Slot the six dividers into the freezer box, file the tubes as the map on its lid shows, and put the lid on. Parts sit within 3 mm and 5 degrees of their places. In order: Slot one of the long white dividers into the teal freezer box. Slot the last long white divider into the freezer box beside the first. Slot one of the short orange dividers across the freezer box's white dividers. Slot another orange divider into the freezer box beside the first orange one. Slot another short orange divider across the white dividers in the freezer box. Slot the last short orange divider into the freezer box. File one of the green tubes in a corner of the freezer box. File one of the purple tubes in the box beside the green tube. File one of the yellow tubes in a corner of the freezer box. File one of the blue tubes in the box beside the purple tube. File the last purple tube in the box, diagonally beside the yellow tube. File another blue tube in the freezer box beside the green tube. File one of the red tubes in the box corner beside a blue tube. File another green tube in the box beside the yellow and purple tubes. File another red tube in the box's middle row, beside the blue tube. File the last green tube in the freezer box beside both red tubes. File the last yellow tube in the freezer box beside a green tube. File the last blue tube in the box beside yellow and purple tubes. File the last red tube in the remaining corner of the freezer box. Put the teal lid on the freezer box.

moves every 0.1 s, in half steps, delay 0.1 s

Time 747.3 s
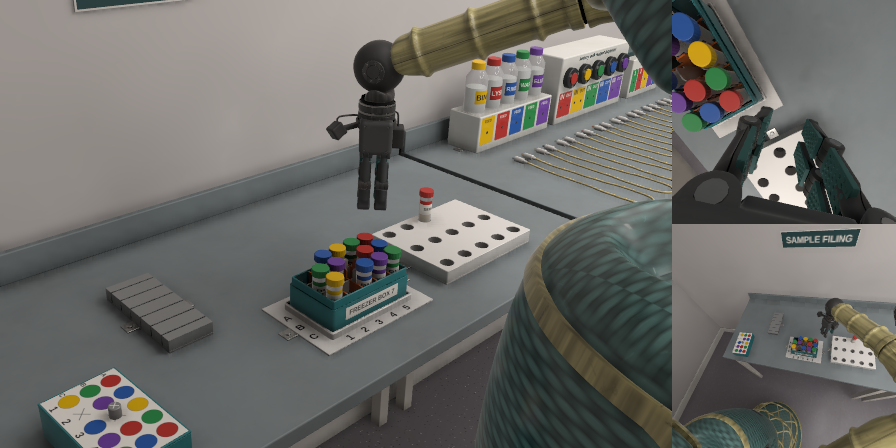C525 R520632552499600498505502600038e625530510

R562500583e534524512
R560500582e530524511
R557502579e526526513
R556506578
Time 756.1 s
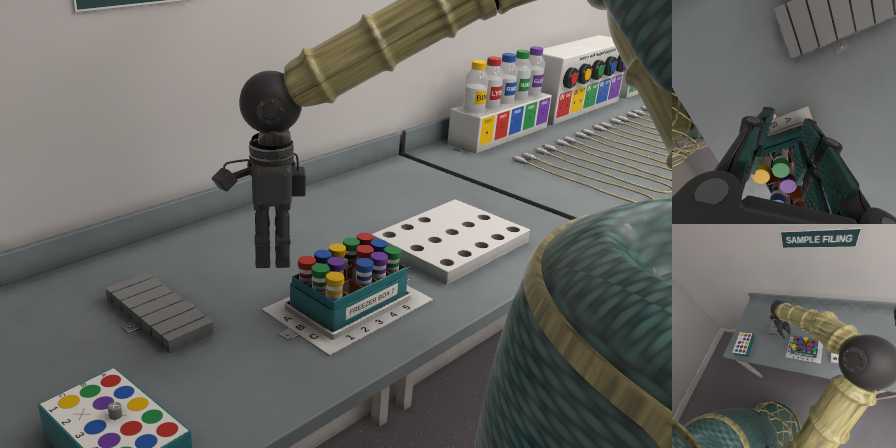C525 R474632491500600499488501599034e582518495

R442502413500472500500e442506479
R443500411500470500500e442508479
R445500412499468502500
R445500412499468502500
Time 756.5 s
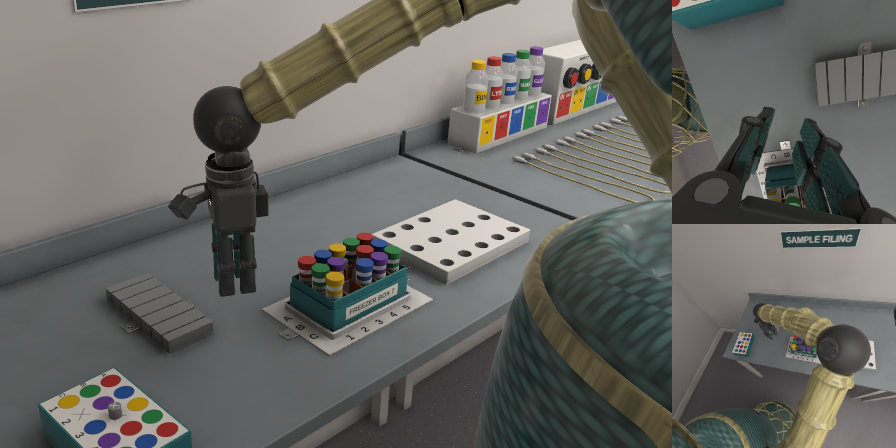C525 R462632472500600499466501594034e569520490

R445500412500468500500
R445500412500470500500e438516476
R443500411499470502500e439520477
R445502412499472502500e438518471
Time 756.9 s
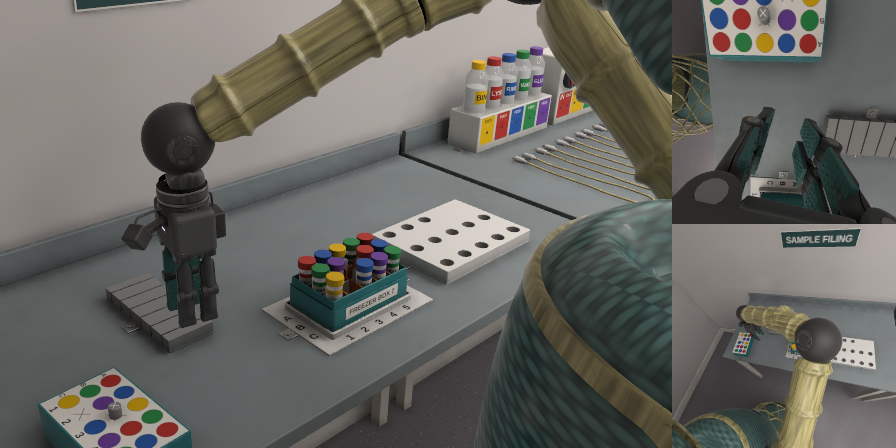C525 R451632455500600499448501585034e559521485

R445502412499474502500e436518464
R443504411500476500500e436518462
R447518419500480500500e436524462
R454538430499484502500e438530466
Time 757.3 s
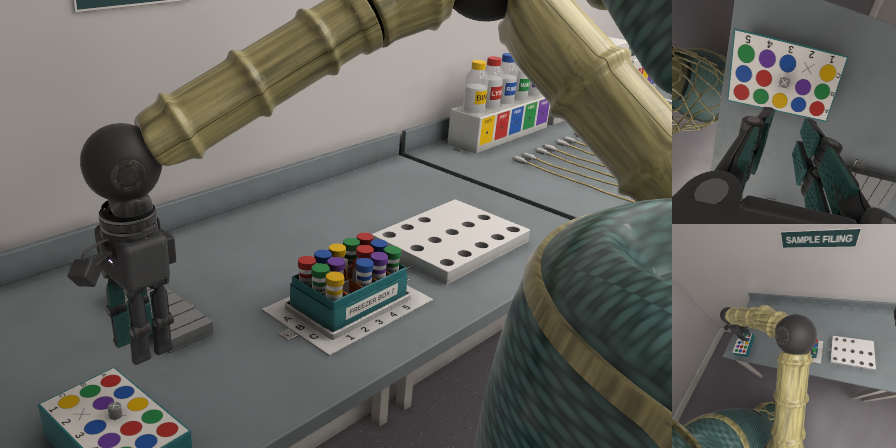C525 R438633434500600499431501573034e541527475

R469546449499490502500e452530477
R484542475e470522489
R495528493e487512497
R500512500e497504500
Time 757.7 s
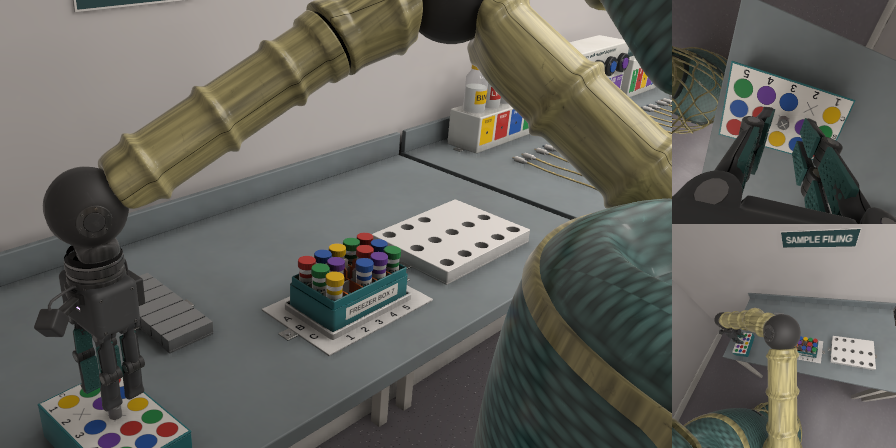C525 R433642427500600498428501570034e533532472

Re502500501
hold
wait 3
R502500501
hold
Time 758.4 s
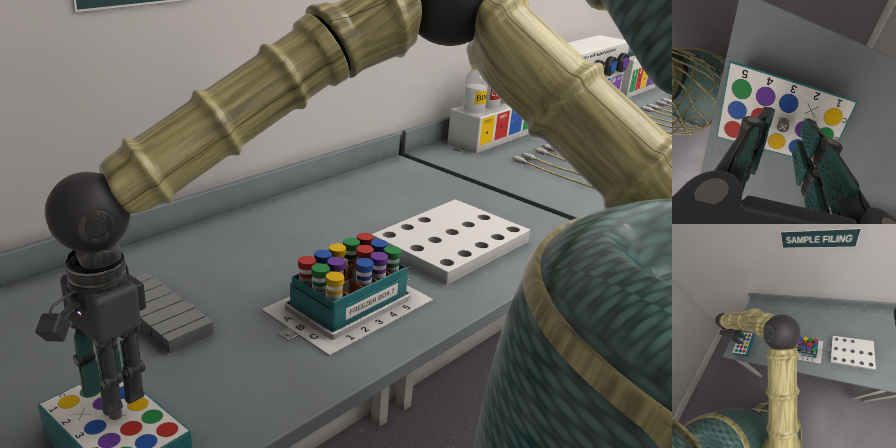C525 R434642427500600498428501570034e533532472

hold
hold
R500512497
R501524496
R500530497
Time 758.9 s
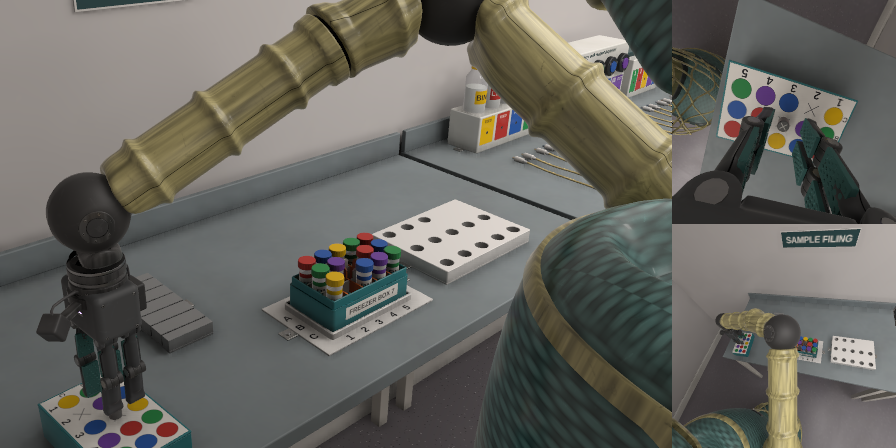C525 R434643427500600498428501570034e533532472

R498528499
R500518500
hold
R500498500
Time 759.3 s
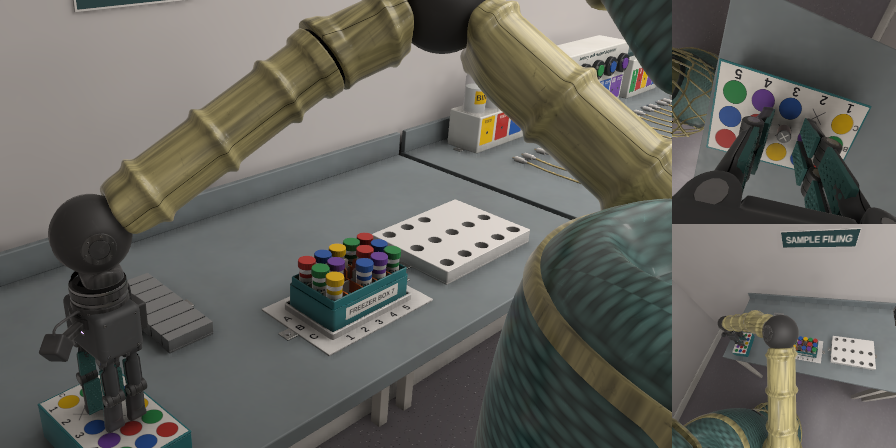C525 R434649427500600498428501570034e531534471

R500498500500500500466
hold
hold
hold
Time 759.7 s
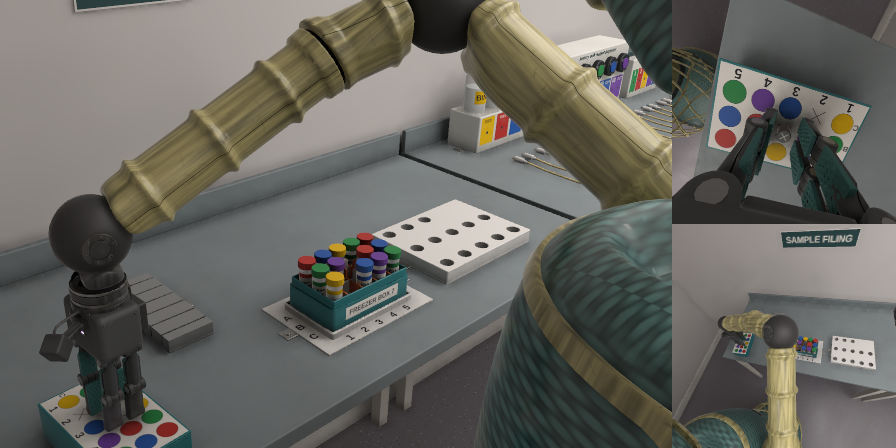C525 R434649427500600498428501570018e531534471

hold
hold
R501482498e506496502
R501462498e512486502
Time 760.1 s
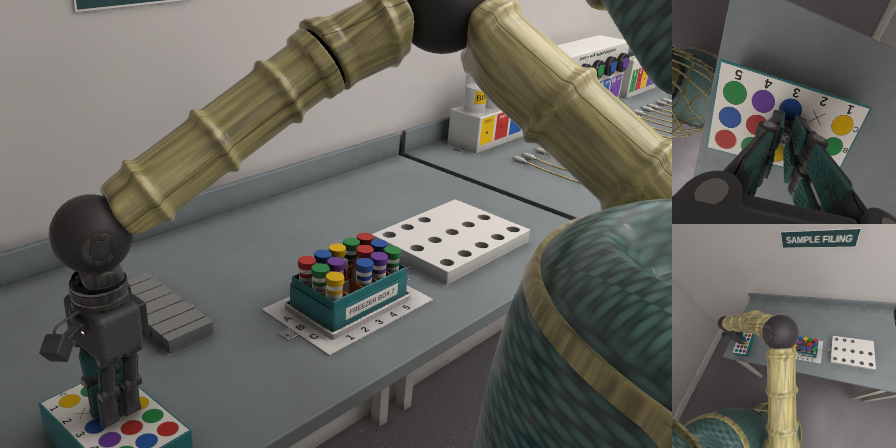C525 R434648427500600498428501570011e531534471

R500430500e521472499
R502406501e530464498
R511398512500488500500e542466511
R526406526500474500500e550472527
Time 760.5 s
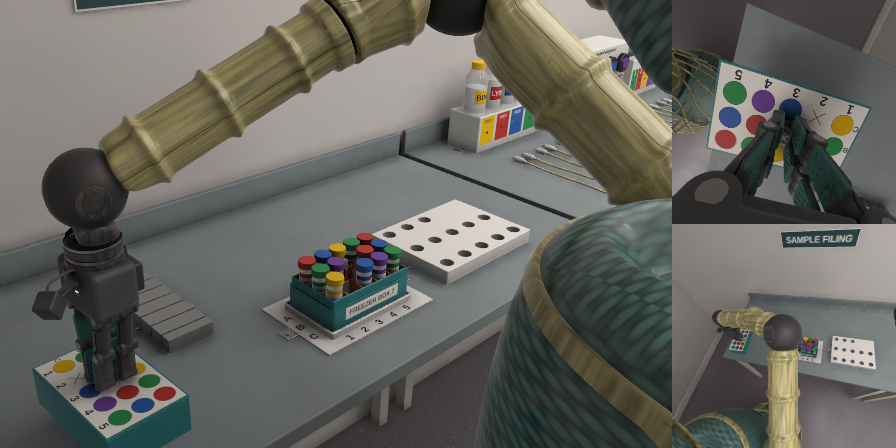C525 R434630428499600499426501567011e538527472

R544430551500466500500e564484548
R559458570500462500500e574496564
R569480581500460500500e579508574
R571492585500460500500e579514574
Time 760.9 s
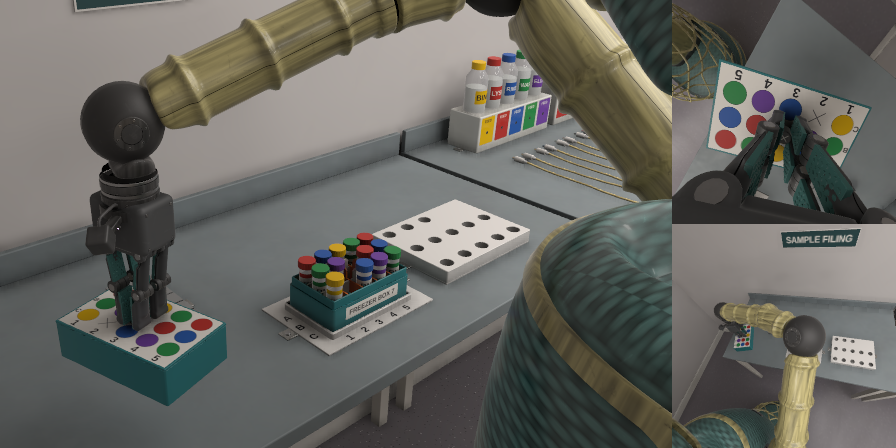C525 R446619442499600499410499545011e554525485

R572500583500458497500e579520571
R572500583501456498500e580524567
R571500585501454498500
R573500584501454498500
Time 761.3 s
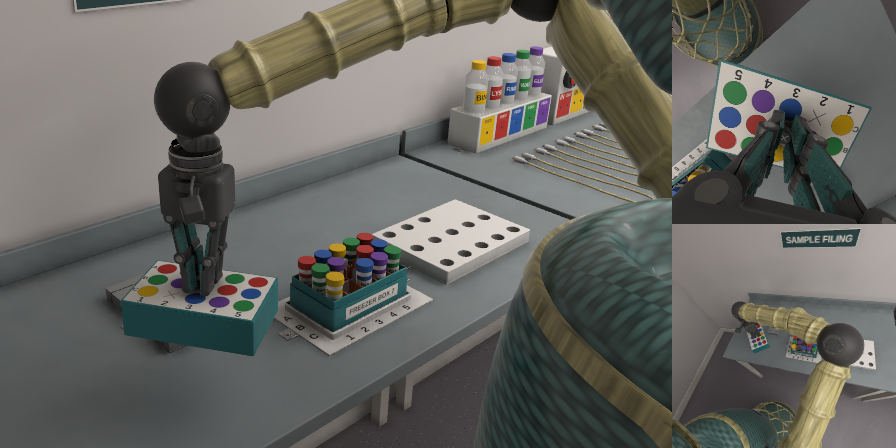C525 R460619458499600499402499518011e567528497

R572500583500454500500e587532557
R570500582500452500500e587538554
R571500585500452497500e588536547
R571498585501456498500e587534539
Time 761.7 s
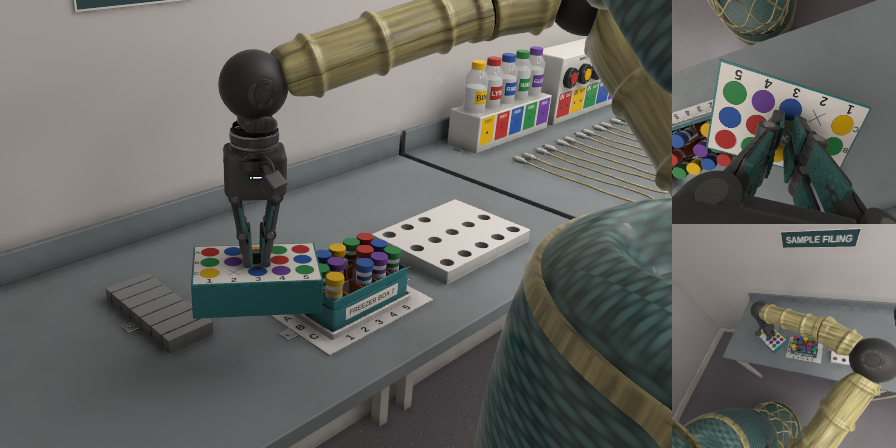C525 R475619476499600498402498482011e587535509

R570498582500458500500e588534534
R572498583500458500500e587532529
R571498585501462498500e585532525
R569500583501466498500e583532521
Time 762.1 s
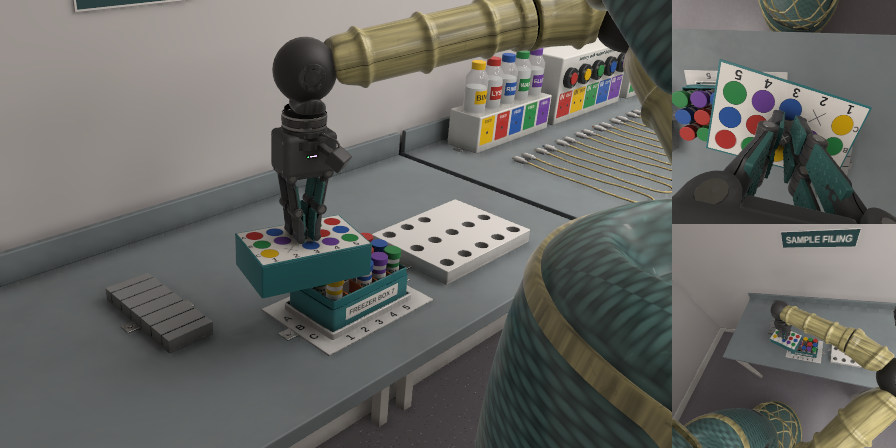C525 R493619497499600498414498449011e611545518

R567502579500470500500e580530515
R564506574500476500500e572528512
R546512555501484498500e549524509
R526516531501490498500
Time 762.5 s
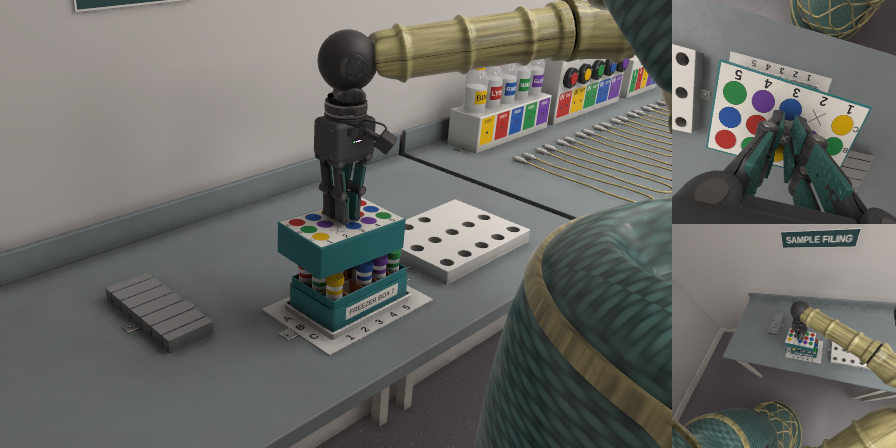C525 R505620511499600498424498435011e624550521

R508512512
hold
hold
hold
hold
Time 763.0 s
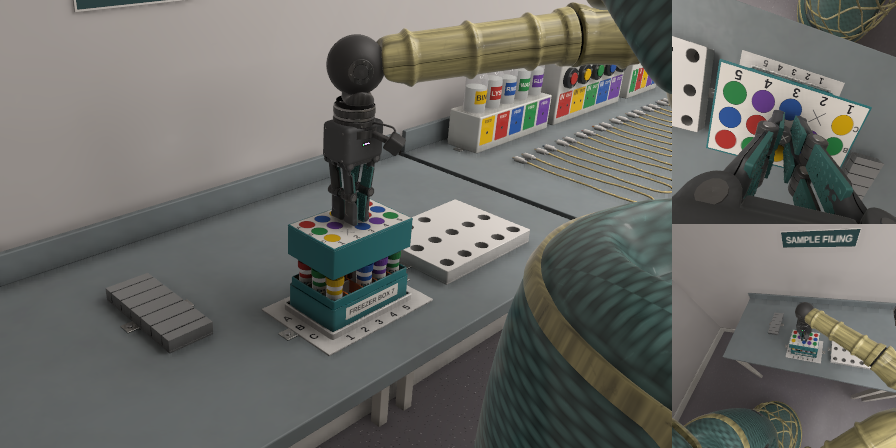C525 R507622514499600499426499433011e627552521

hold
R498498499
hold
R498498499
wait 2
R501506498500498500500
R503512500
R502516501
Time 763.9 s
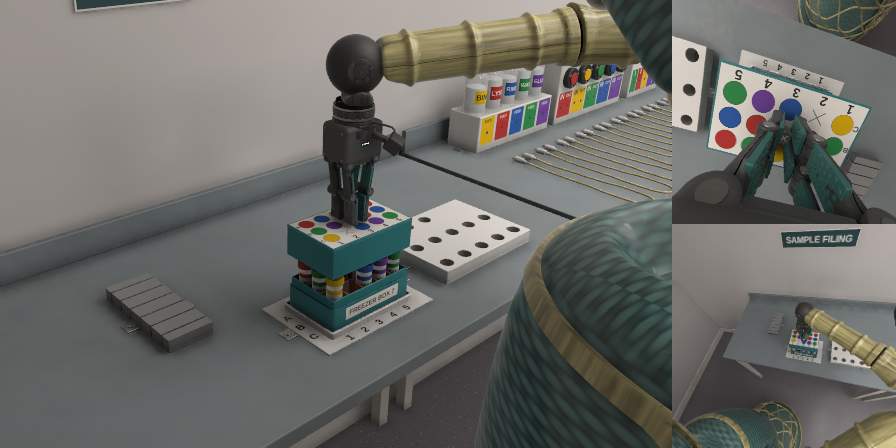C525 R507623514499600499426499433011e627552521

R500518500
R500528500
R500534500
R500532500
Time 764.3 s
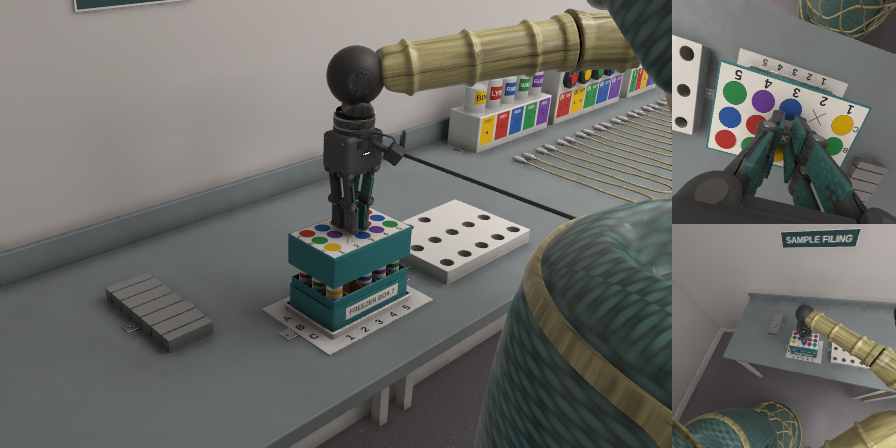C525 R507627514499600499426499432011e627554522

R498522499e498516506
R498518499
R500516500
R500516500
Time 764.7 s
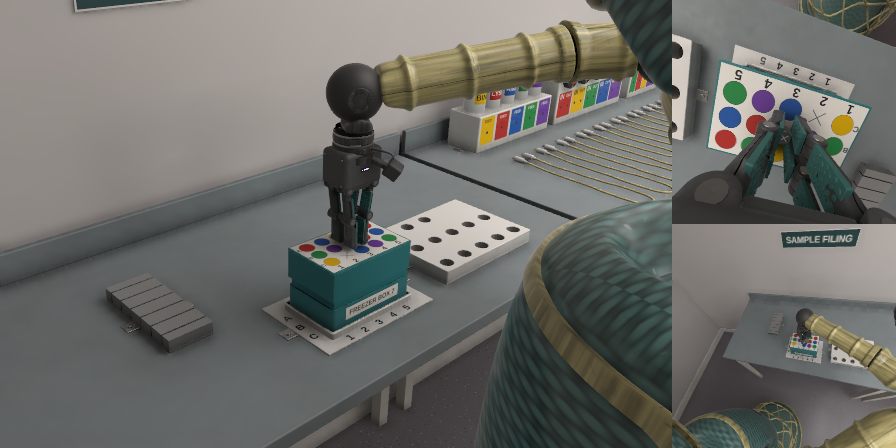C525 R507634514500600498426499432011e626557523

R500522500
R500526500
R500528500
R500530500
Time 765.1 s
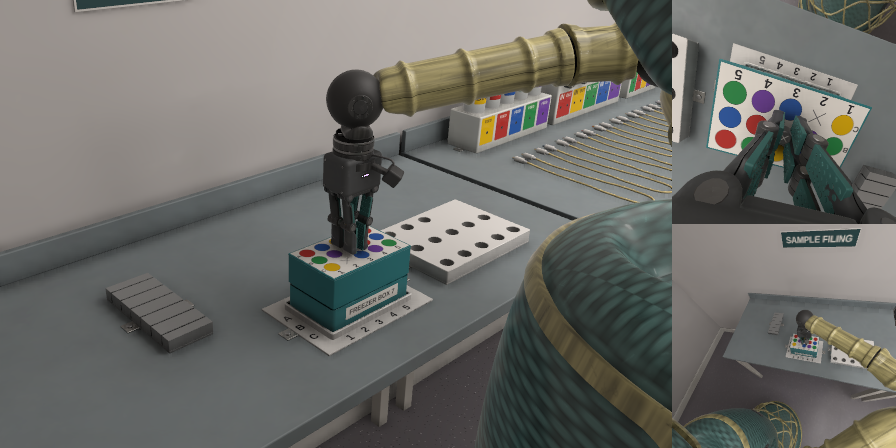C525 R507636514499600499426498432011e626557524

R500530500
R500532500
hold
hold
R500526500498500499529
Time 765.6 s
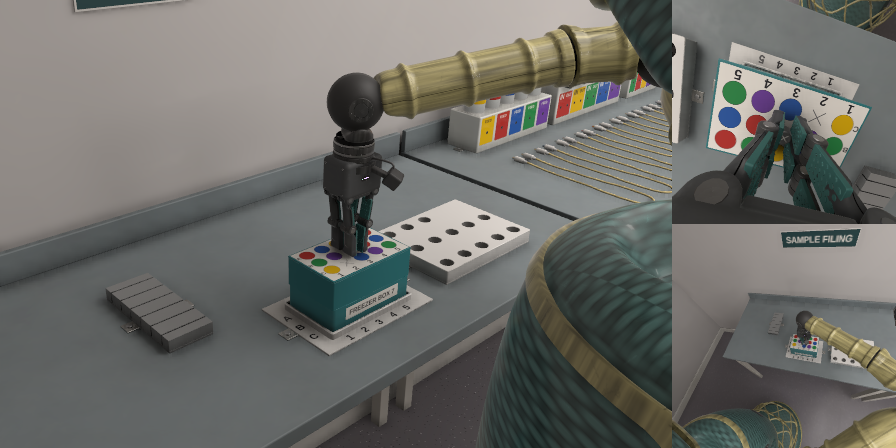C525 R507636514499600499426499432011e626557523

R500520500
R499506502e500508503
R502500501
R502496501500500500497
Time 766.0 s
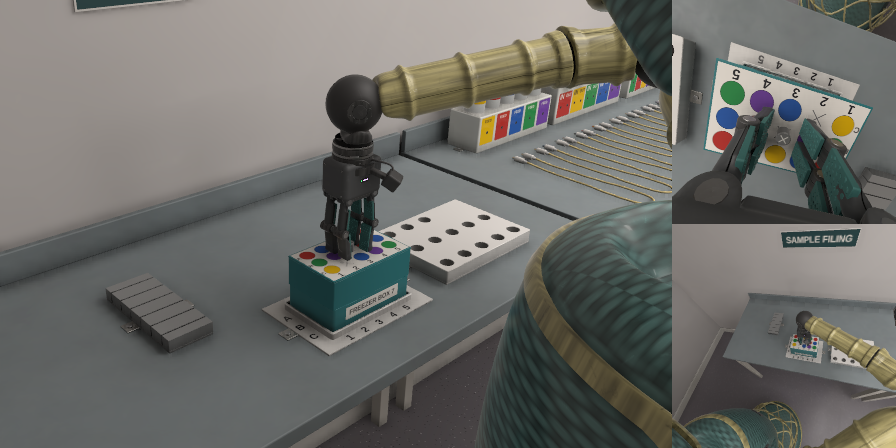C525 R507637514499600499426499433039e626558524

R500490500
R498478499
R498464499500500500540
R498436499500500500540e506478492
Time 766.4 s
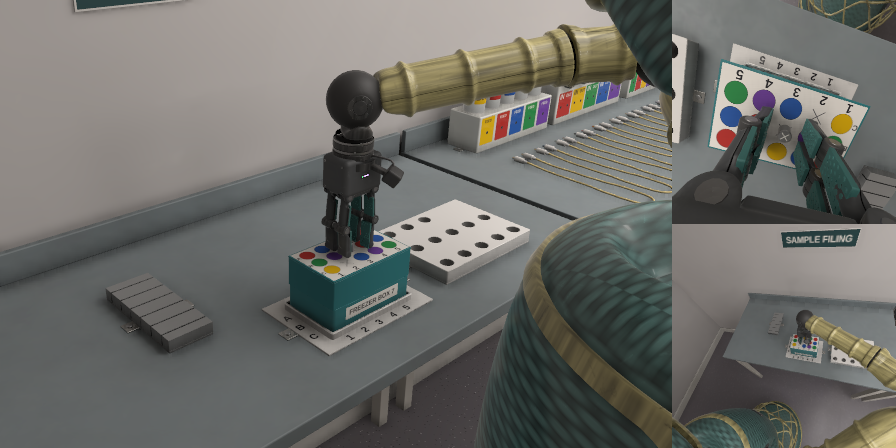C525 R507634514500600498426499432038e627556523

R500410497500500500540e510468488
R501400498500500500526e507460482
R501402498e505460481
R498426499e501470486
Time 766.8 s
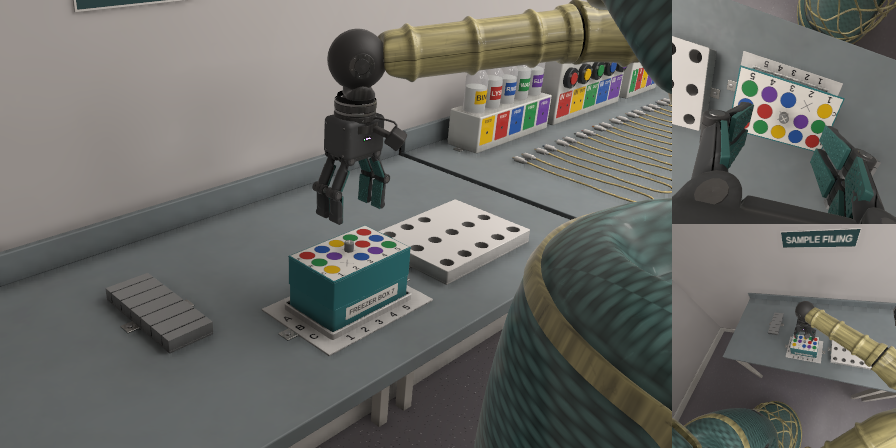C525 R508617514499600498426498433080e628550520

R498452499e499480492
R500480500
R499494502
R500500500
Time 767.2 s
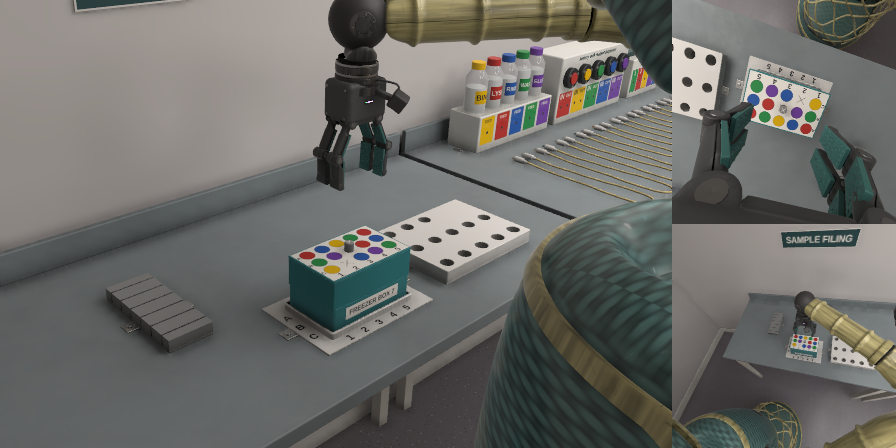C525 R507606514499600498426498432080e628545518

hold
hold
hold
hold
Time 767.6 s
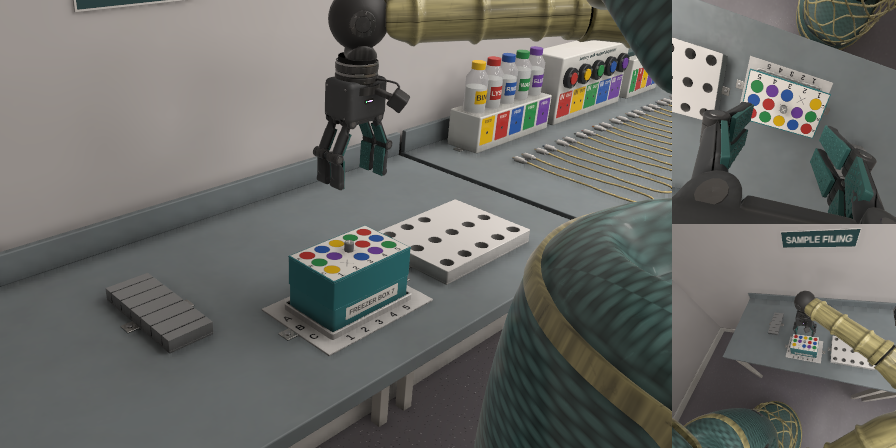C525 R508606514499600498426498432080e628545518

hold
hold
hold
hold
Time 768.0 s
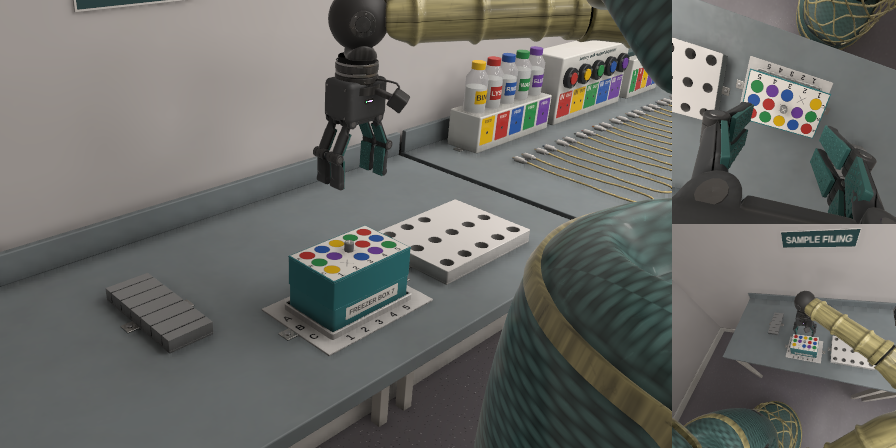C525 R508606514499600498426498432080e628545518

done
